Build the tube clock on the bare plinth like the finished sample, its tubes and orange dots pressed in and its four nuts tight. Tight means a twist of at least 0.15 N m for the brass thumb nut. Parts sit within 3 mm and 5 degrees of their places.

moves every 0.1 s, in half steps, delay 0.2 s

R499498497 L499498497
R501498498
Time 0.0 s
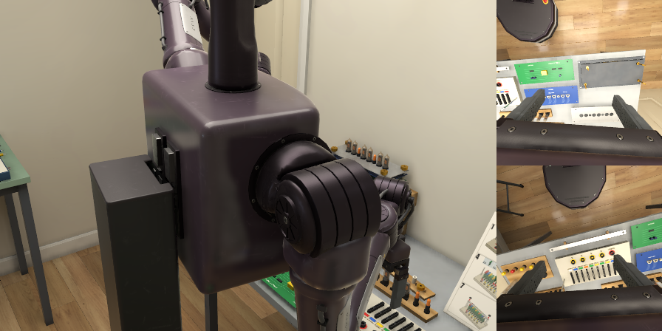C525 R567667466500600500457500590110e528646391 L505652577500600500457500590110e459530544

R506496502502498494500
R516490510506494489500
R525482519508490482500
R535474529511488474500
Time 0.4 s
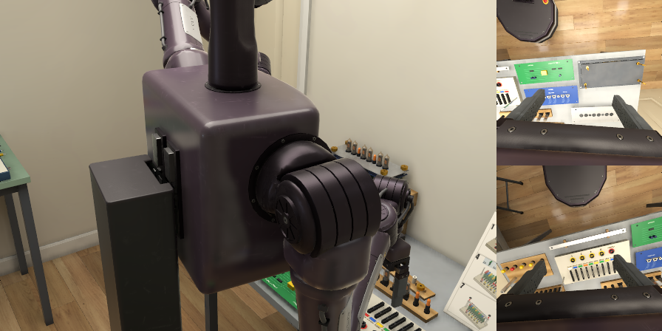C525 R568667467503600501456500590110e529646391 L505652577500600500457500590110e459530544

R540466537513484468500
R544456546517478463500
R545448555518474460500
R541442560518470458500e566480497
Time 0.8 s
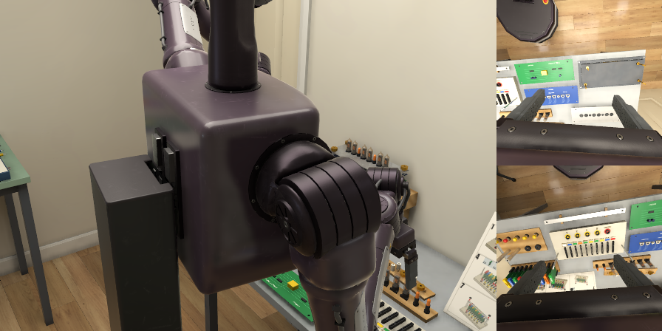C525 R576660475523597511446503584110e537645390 L505652577500600500457500590110e459530544

R532438561519464456500e570474494
R521436564520458454500e578466488
R509440560519454456500
R499448554513450460500
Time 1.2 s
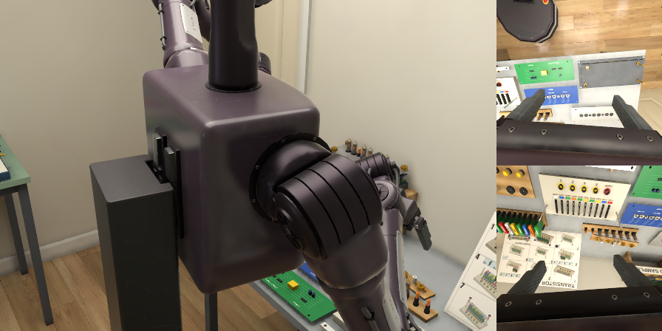C525 R584647489547582533429513569110e552640389 L505652577500600500457500590110e459530544

R487460544508448463500e582442483
R479478531503446467500e585430480
R479498512496446473500e577424473
R482516490488448479500e568422468
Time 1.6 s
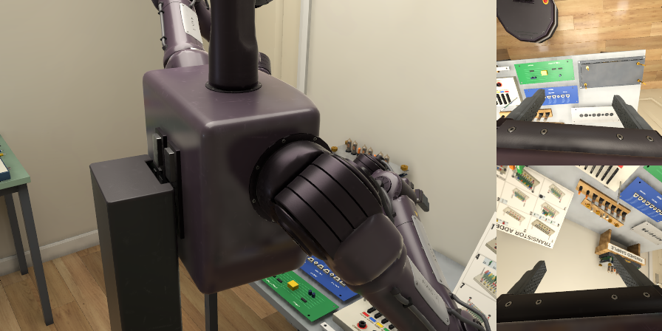C525 R583638501552562559415532540110e571629385 L505652577500600500457500590110e459530544

R488530466480452485500e560416465
R498542442473458493500e550412464
R510550421467466497500e541410461
R521552401461472502500e533412458
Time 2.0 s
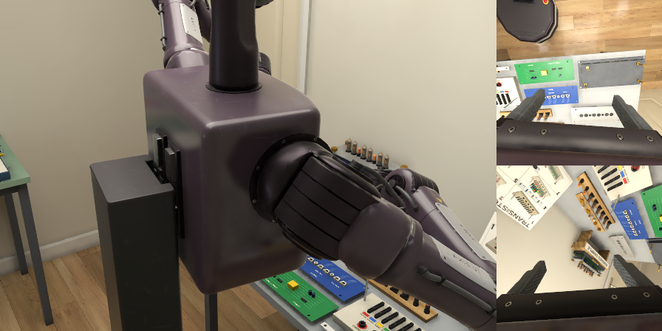C525 R580642498536563569412548502110e586611378 L505652577500600500457500590110e459530544

R530548386460480506500e521416456
R535540372459490509500e515416456
R535528366458498511500e507424460
R531518363459504514500e501428460
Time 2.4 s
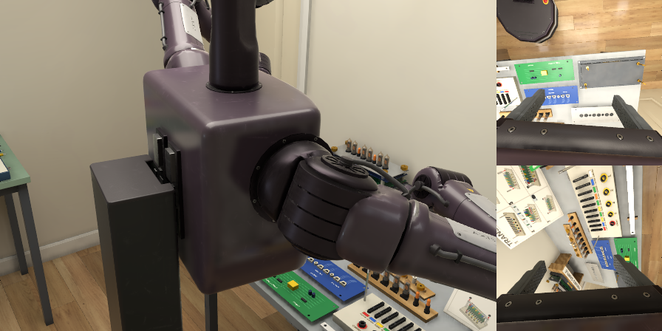C525 R586653475523581554414542473110e594592367 L505652577500600500457500590110e459530544

R526510365463508517500e494438460
R520500372467512516500e492446461
R512494382470516515500e488454466 Le504502501
R506488394474516514500e487464475
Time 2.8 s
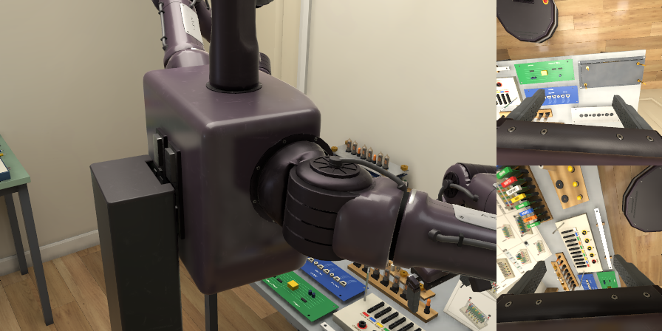C525 R593657446514595527409523466110e594576357 L505652577500600500457500590110e459530544

R501488410478516514500e488466479
R498490425481514513500e490478480
R495488439486512510500e490484486 L499498497
R494488454489510509500e493488489
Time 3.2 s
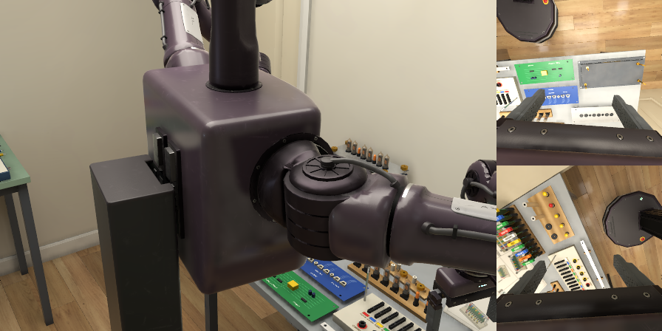C525 R594655424505600508403507475110e590567349 L505652577500600500457500590110e459530544

R496492469492508506500e497490495
R497496484
R498498493
hold
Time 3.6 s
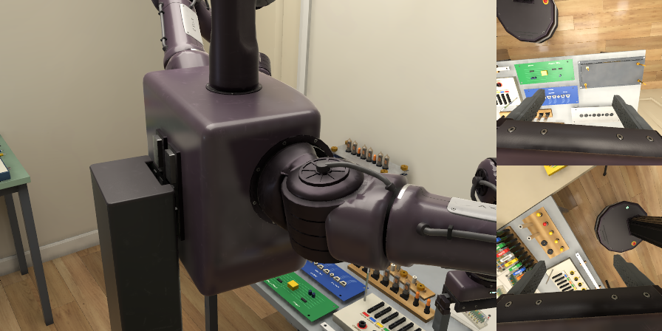C525 R594653416500600500402500481110e588565345 L505652577500600500457500590110e459530544

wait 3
R497498497
R497498495
hold
hold
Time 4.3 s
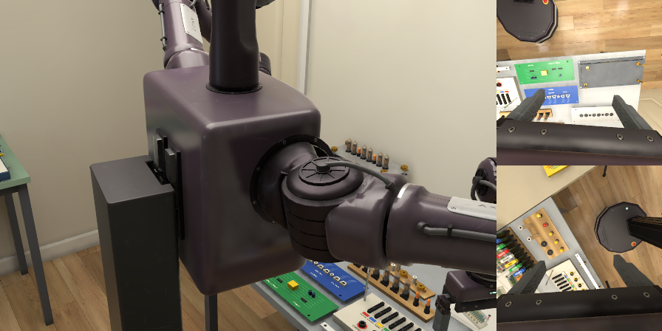C525 R594653415500600500402500481110e588564345 L505652577500600500457500590110e459530544

hold
R499504497 L499502497
R499514497e503514503 L499512497e503516503
R499526497e501526503 L499524497e502528501
R499534497e501538503 L497534497e502538501
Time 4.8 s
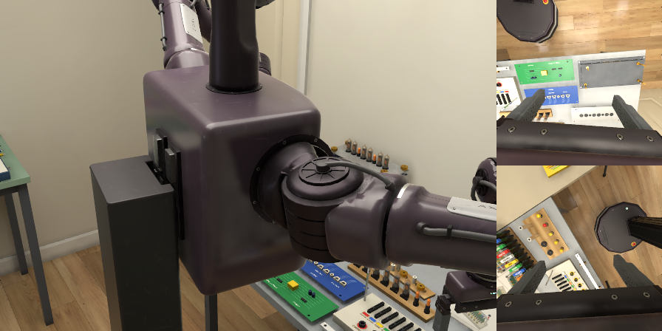C525 R594653415500600500402500481110e588564345 L505652577500600500457500590110e459530544

R499542497e503542503 L499542497e503544503
R499554497e503546505 L499552497e506552508
R499550497e503546503 L499548497e504548506
R498540499e501542503 L499540497e503542503
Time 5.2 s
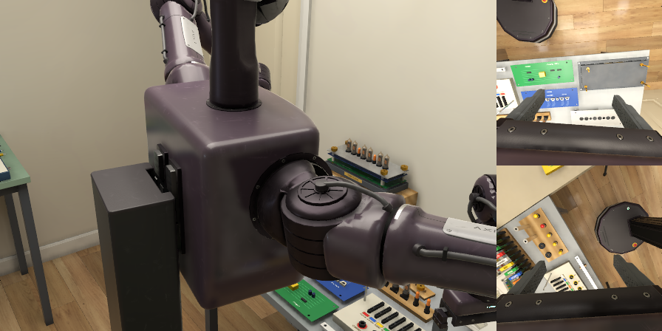C525 R593661415500600500402500481110e588572345 L505660577500600500457500590110e459538544

R499534497e501538503 L497532497e502538501
R497536497e501538503 L497534497e502540501
R497538497e501540503 L499538497e504542501
R499540497e501542503 L499540497e504544501
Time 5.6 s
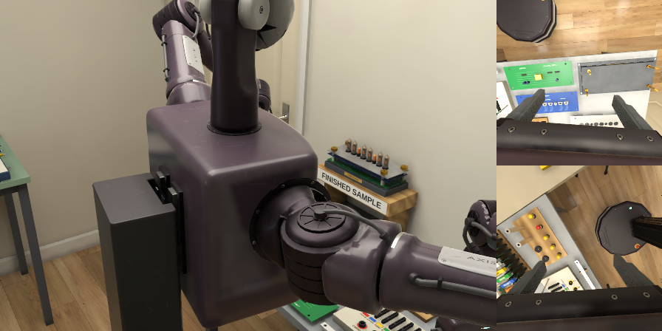C525 R594671415500600500402500481110e588582345 L505670577500600500457500590110e459548545

R501542498e501542503 L499540497e503544503
R499538497e501540503 L499536497e502540501
R499538497e501540503 L499536497e502540501
R499540497e501542503 L497540497e503544503
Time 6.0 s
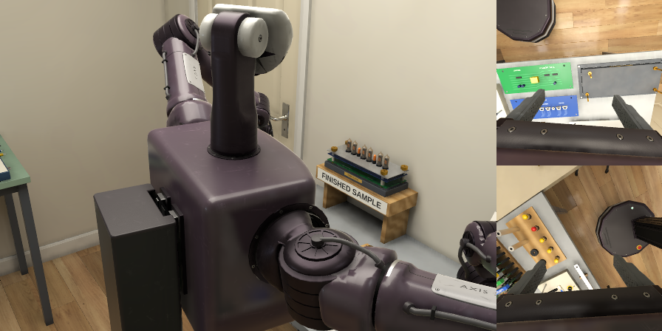C525 R593680415500600500402500481110e588591345 L505680577500600500457500590110e459557545

R499538497e501540503 L497538497e503542503
R499536497e501538503 L499536497e504540501
R499534497e501536503 L499532497e503538499
R499526497e499534502 L499524497e501532496
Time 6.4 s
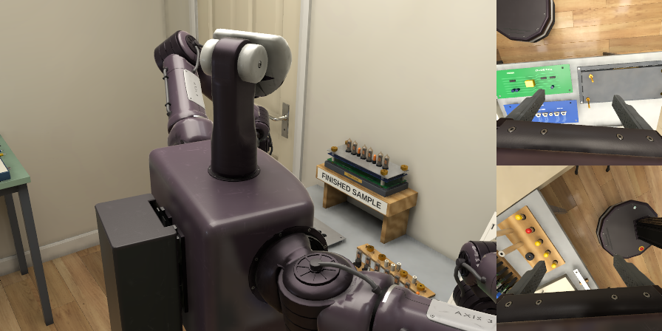C525 R593689415500600500402500481110e588600345 L505688576500600500457500590110e459566545

R499514497e499522502 L499512497e503520497
hold
hold
hold
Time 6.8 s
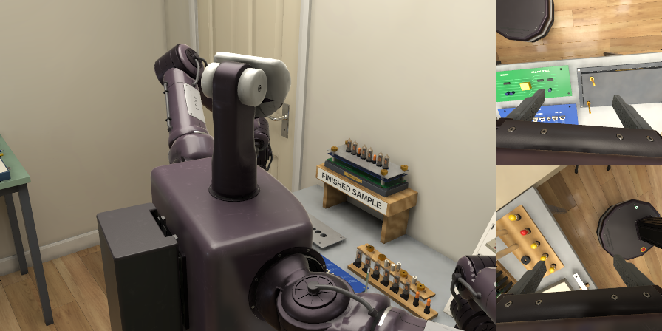C525 R594695415500600500402500481110e588607345 L505694577500600500457500590110e459572544

hold
hold
B500501501
B501506504
B502514508
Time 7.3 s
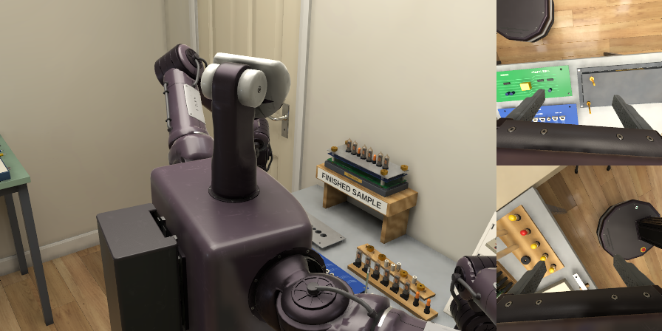C525 R593695415500600500402500481110e588606345 L505694577500600500457500590110e459572544

B502523513
B503530517
B504537522
B504542525
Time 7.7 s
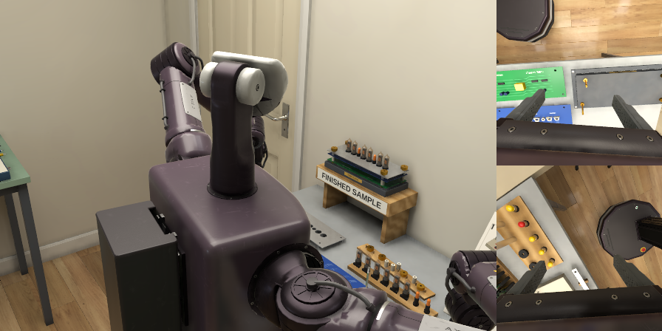C525 R592695422500600500402500479110e588606352 L500693581500600500455500589110e455572549

B504548528
B505552530
B505555533
B505558535
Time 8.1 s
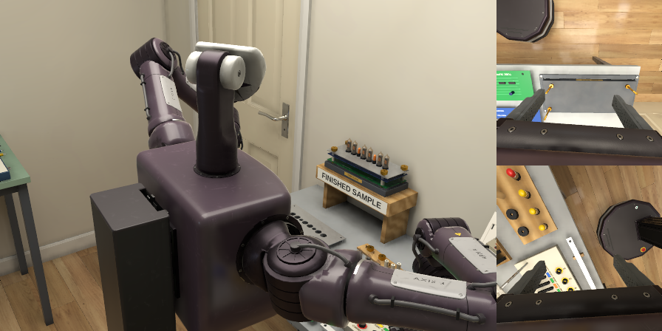C525 R585695448500600500404500472110e586606378 L481694600500600500448500586110e439572563

B505560535
B505561535
B505560535
B505559535
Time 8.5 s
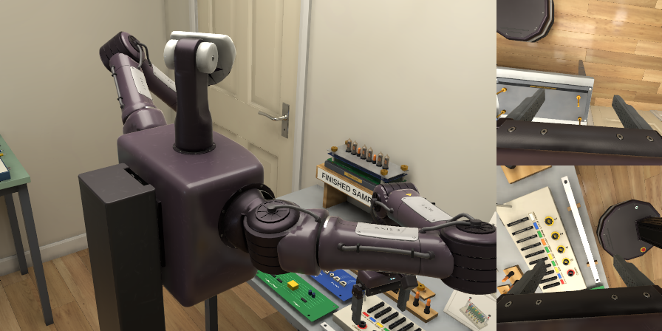C525 R573695483500600500408500462110e581606413 L453694623500600500439500580110e415572582

B505556534
B505552531
B505548528
B504544526
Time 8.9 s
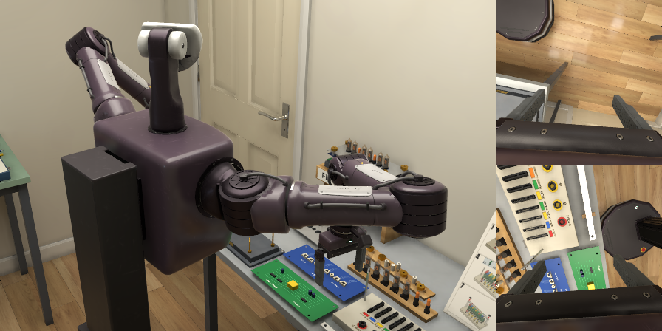C525 R555695517500600500412500452110e572606448 L422694644500600500431500573110e388572598

B503538523
B503530518
B503523514
B502516510
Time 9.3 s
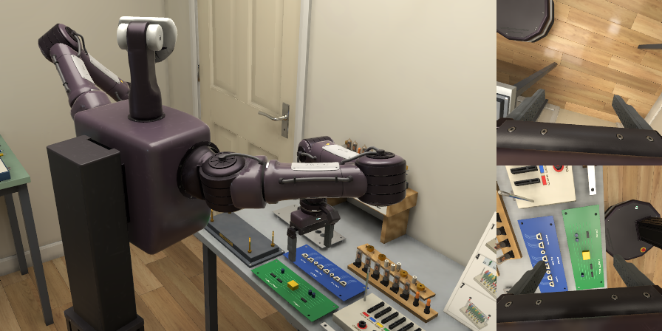C525 R541695541500600500417500445110e562607474 L397694656500600500426500567110e367572608

B501509505
hold
hold
hold
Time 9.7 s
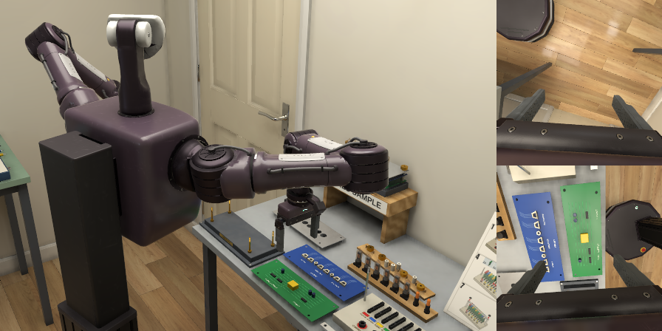C525 R534695550500600500418500442110e558607483 L387694661500600500423500564110e359572612

hold
hold
R502516488e499498497
R506536475e499500485
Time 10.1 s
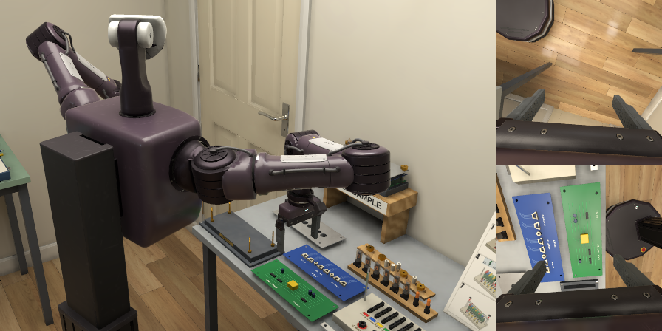C525 R535695550500600500418500442110e558606484 L388694660500600500424500564110e359572612

R510554463e498514474
R513566454500498500500e498526468
R513572454e498526474
R512570460
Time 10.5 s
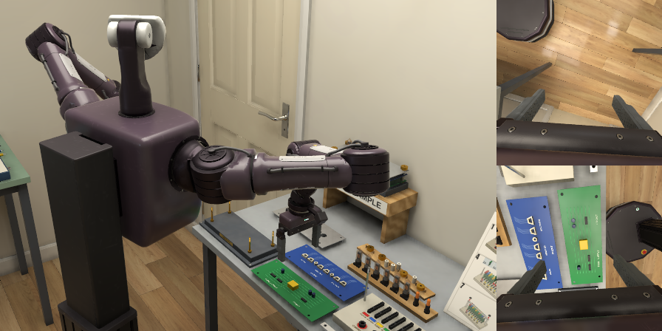C525 R536702546500600500418500442110e558608480 L387694661500600500424500564110e359573612

R508560475
R504544489500498500500
R499522497
hold
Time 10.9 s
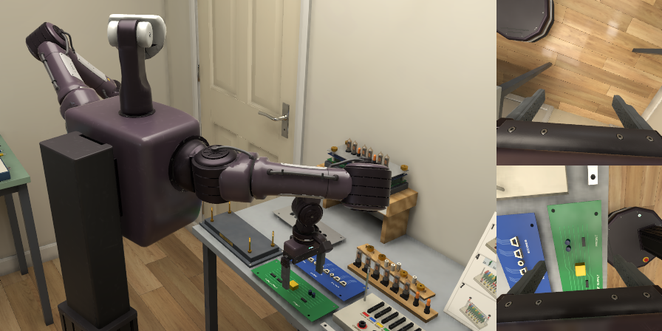C525 R539718538500600500419500442110e558613476 L387694661500600500424500564110e359572612

hold
hold
R504516495502502501500
R505532491
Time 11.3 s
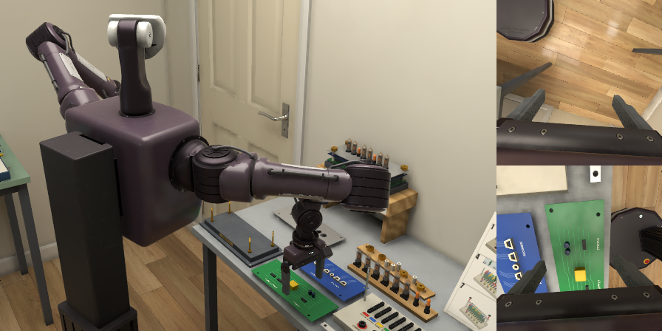C525 R538721538500600499419500441110e558614477 L387694661500600500424500564110e359572612

R505534491
R504530495
R501524496
R499520497
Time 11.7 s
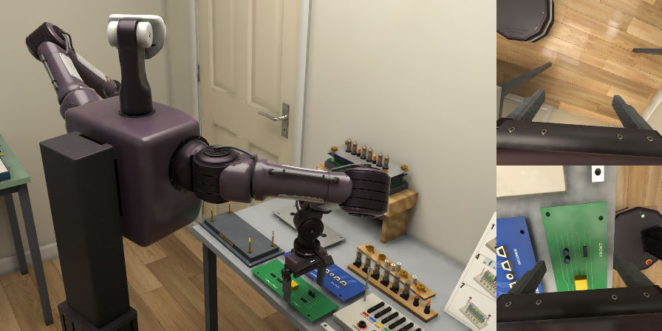C525 R540727537500600500419500442110e558616477 L387694661500600500424500564110e359572612

R498512499
Re498514499
R501500498
hold
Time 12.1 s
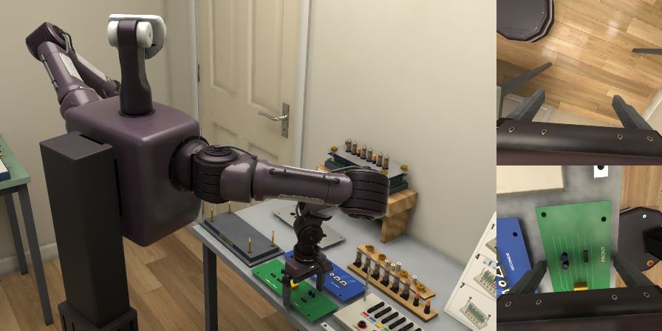C525 R539731537500600500419500441110e558618478 L387694661500600500424500564110e359572612

hold
R501498498500500500478
hold
hold
hold
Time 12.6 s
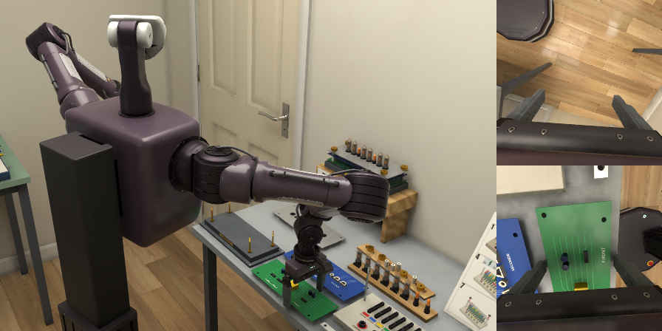C525 R540731536500600500419500442110e558620477 L387694661500600500424500564110e359572612

hold
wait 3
R498474499
R497446501
R492422510
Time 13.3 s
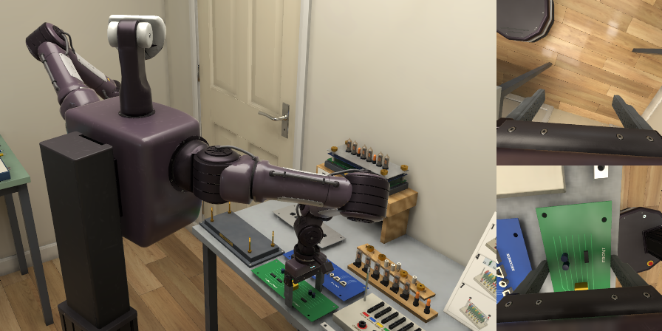C525 R540731536500600500419500442099e558620477 L387694661500600500424500564110e359572612

R483412524
R469430553e509474554 Le503502505
R455458578e512480595
R448480592e507490616
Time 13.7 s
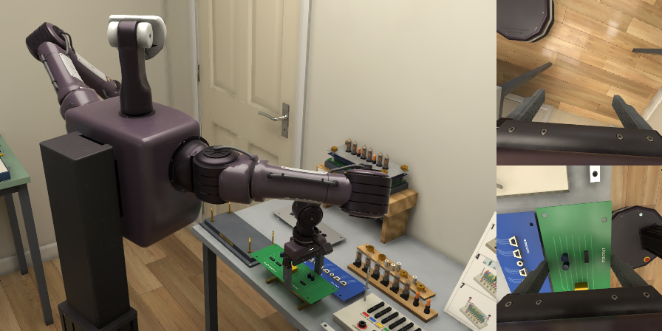C525 R538715539500600500419500442099e557615475 L387694660500600500424500564110e359572612

R447490596500502500500e499498616
R445492593e490502611
R444494591e481504606
R447494590e474504601
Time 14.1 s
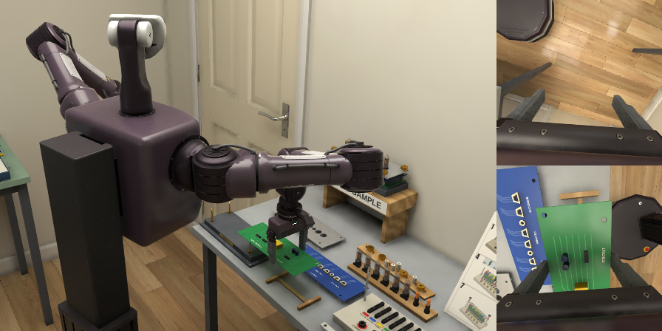C525 R527709559500600499418500442099e559612499 L387694661500600500424500564110e359572612

R449492590502500501500e462500599
R448492592e455492597
R448494592e447484594
R448494592e441492588
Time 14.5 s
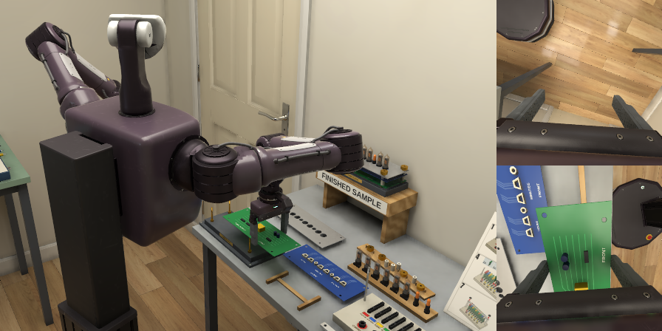C525 R515708580500600499418500443099e552613522 L387694661500600500424500564110e359572612

R450500587e440504579
R466518558e452516556
R483528530
R496524507
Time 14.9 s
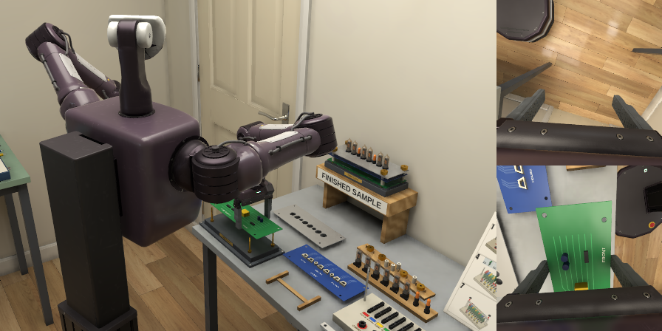C525 R503708600500600499418500442099e539612542 L387694661500600500424500564110e359572612

hold
hold
hold
R499502497
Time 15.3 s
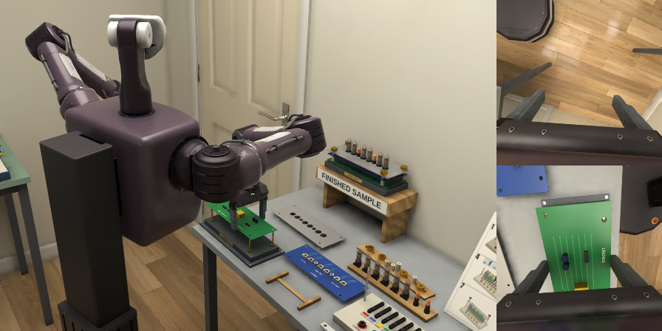C525 R501713604500600500418500442099e535614545 L387694661500600500424500564110e359572612

R499506496
R501508496
R501508496
hold
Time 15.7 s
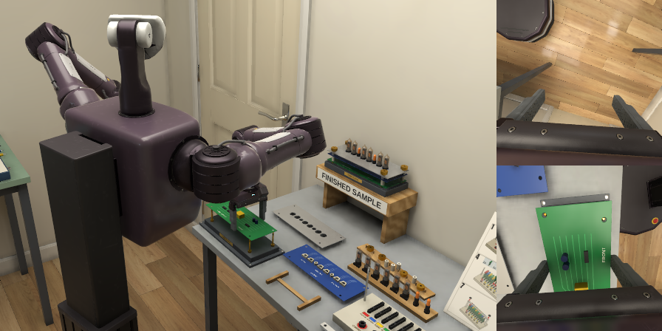C525 R501713604500600500418500442099e535615545 L387694661500600500424500564110e359572612

hold
hold
R501514498
R501532496
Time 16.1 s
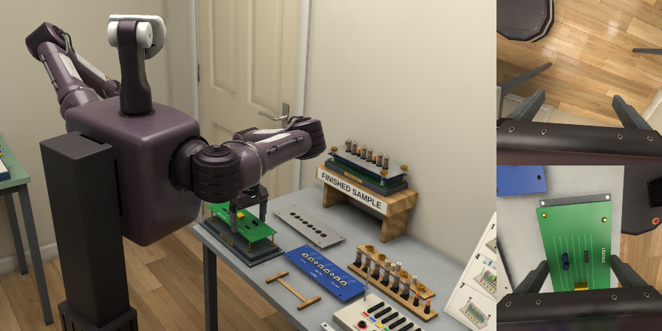C525 R501715604500600500418500442099e535616545 L387694661500600500424500564110e359572612

R501540496
R501538498
R499530497
R499520497
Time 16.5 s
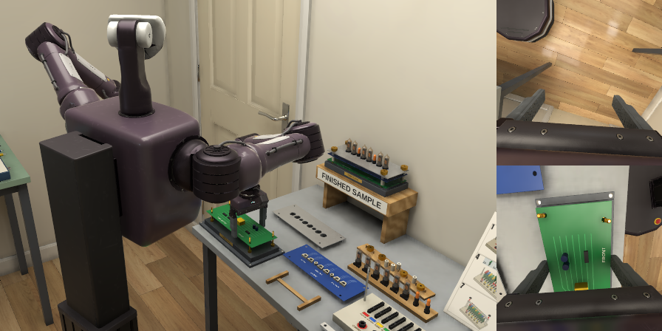C525 R501721604500600500418500442099e534619546 L387694661500600500424500564110e359572612

R501510496
hold
hold
hold
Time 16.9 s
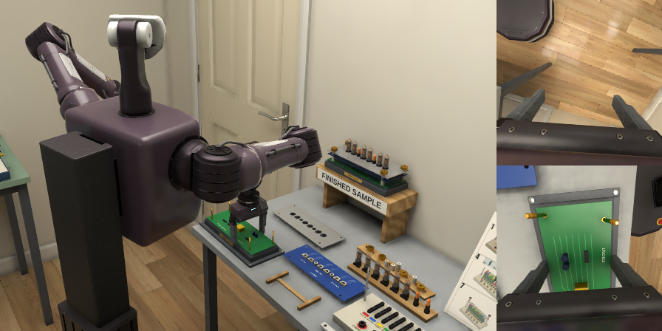C525 R501726604500600500418500442099e533622547 L387694661500600500424500564110e359572612

R499500496500502500511
hold
hold
R501500498
hold
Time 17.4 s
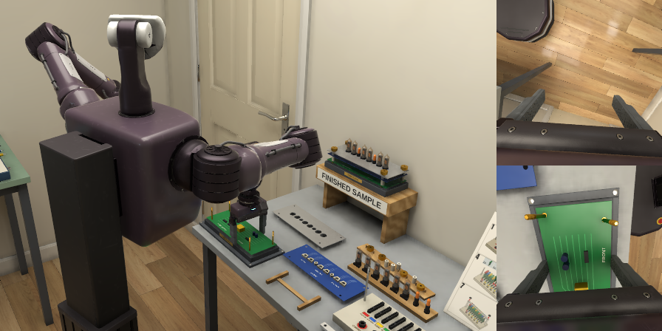C525 R501726604500600500418500443102e533622547 L387694661500600500424500564110e359572612

hold
hold
hold
R499472497
R499442497
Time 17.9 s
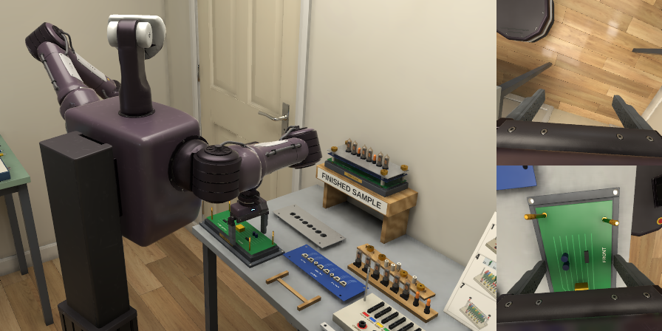C525 R501726604500600500418500443110e533622547 L387694661500600500424500564110e359572612

R501418498e510450495 Le503502505
R501406496e508432494
R501410498e501430496
R499430496e496450499
